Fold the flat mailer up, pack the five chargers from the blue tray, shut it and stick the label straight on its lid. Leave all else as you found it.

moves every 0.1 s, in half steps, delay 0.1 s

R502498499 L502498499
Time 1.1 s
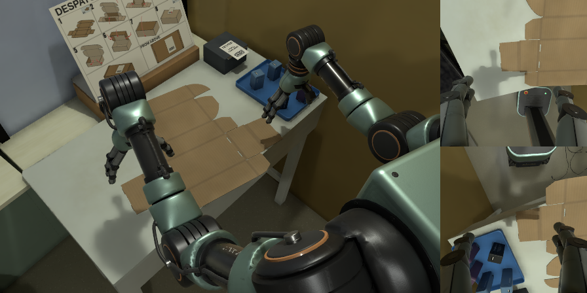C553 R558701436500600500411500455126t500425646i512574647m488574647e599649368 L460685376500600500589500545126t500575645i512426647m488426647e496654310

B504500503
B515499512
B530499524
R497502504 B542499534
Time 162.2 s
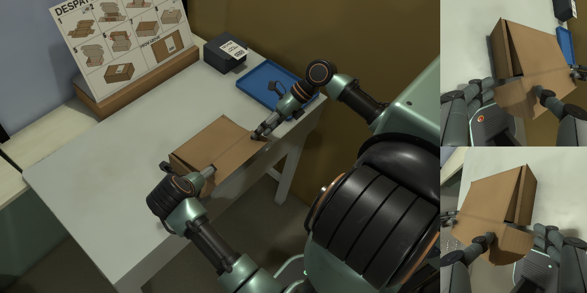C553 R537712419440577477544555571066t500458645i512541647m488541646e629670376 L495712377523576560571444543066t500543645i512459647m488459647e536669284

R504548498 L503550496496500497500
R499526503 L499528503
R496516505t500501500 L496518505t500499500
R496514505 L496516505
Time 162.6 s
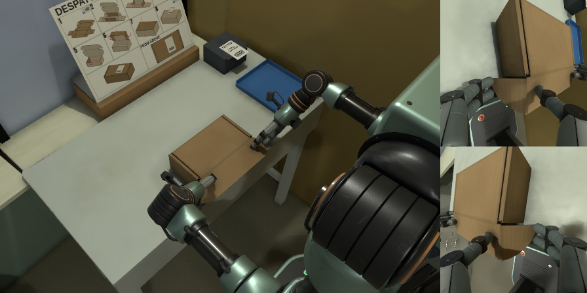C553 R537719420440577476544556570067t500457645i512541647m488541646e628670377 L495720376524577559571444543067t500543645i512459647m488459647e536669286

R496510505 L496512505
R498502501499500498500 L499504503
R503488496494500492500t500502500 L503486496492500493500t500498501
R508472494486500487500 L507470492485500488500t500497501
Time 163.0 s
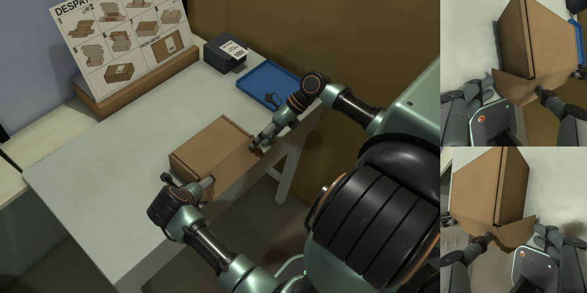C553 R537720420442578475545556569067t500457645i512541647m488541646e627670378 L494720377526577558569443544067t500543645i512459647m488459647e535669287

R504456495484500483500t500502500 L503454496484498486500
R497444499485500485500t500501500 L501444502485498485500t500499500
R492436502486500487500 L497436506486500487500
R492440502487500489500t500499500 L498440510487502489500t500501500
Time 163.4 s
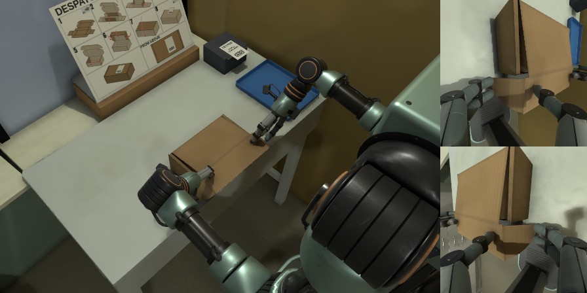C553 R537710419450580467552558563065t500459645i512541647m488541646e622669383 L494710377534580550563442551065t500541646i512459647m488459647e530669291

R486462491491500491500 L510460515492500493500
R479486482 L522484520
R477496474 L528496524499500498500
R478498475 L525498521
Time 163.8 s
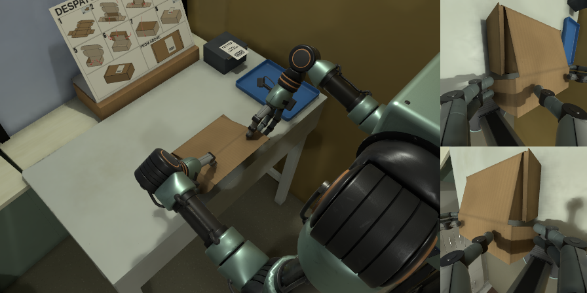C553 R533705416454581463554559561066t500458645i512541647m488541646e615669382 L498705381536581546561442553065t500542646i512459647m488459647e532669297

R486498482 L516498514
hold
hold
hold
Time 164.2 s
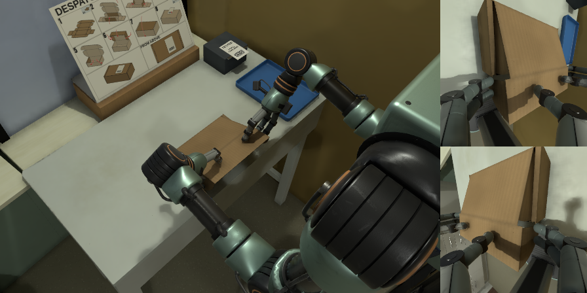C553 R531705414454581463554559561066t500458645i512541647m488541646e613668379 L500705383537581546561442554065t500542646i512459647m488459647e534669300

R505518497 L505516497
R506536495 L506536495
R509546491 L510546493502500499500
R507540492501500502500 L509540495t500501499
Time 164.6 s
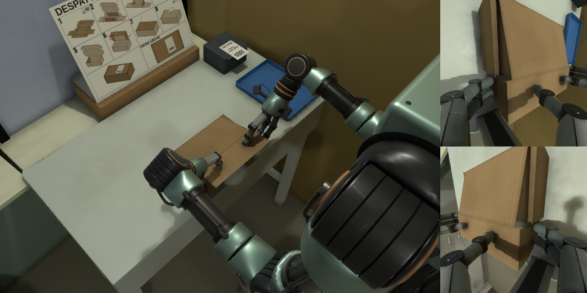C553 R532711414454581463554559561066t500458645i512541647m488541646e615669379 L501711382537580546561441553066t500542646i512459647m488459647e535669298

R503526494 L507526496
R500510496 L504512498
R497504495
L502500499
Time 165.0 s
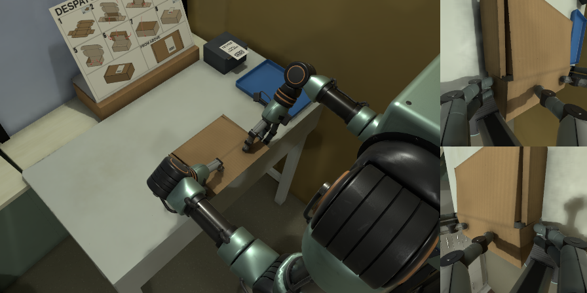C553 R532715413453580463553559561066t500458645i512541647m488541646e615669378 L501715382537580547561441553067t500543645i512459647m488459647e536669298

R501502497 L502500499
R504502500
R505502502 L503502501
hold
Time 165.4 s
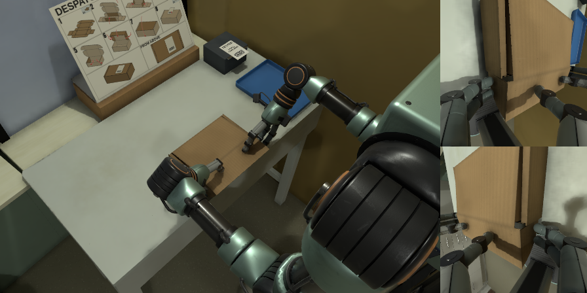C553 R532715413453580463553559561067t500457645i512541647m488541646e616669378 L501715382537580547561441553067t500543645i512459647m488459647e536669298

R502500499t500501500 L502500499
R499500498 L502500499
R498502496 L502502499
R498502496
Rt500501500 L503500501
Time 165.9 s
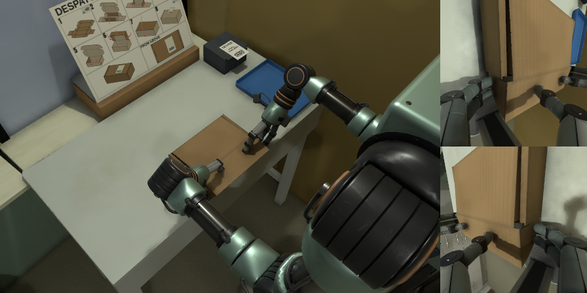C553 R532716413453580463553559561066t500458645i512541647m488541646e616669378 L502716382537580547561441553067t500543645i512459647m488459647e536669298

R502502499 L503500501
R504502500 L502502499
R505502502 L502502499
R503502501
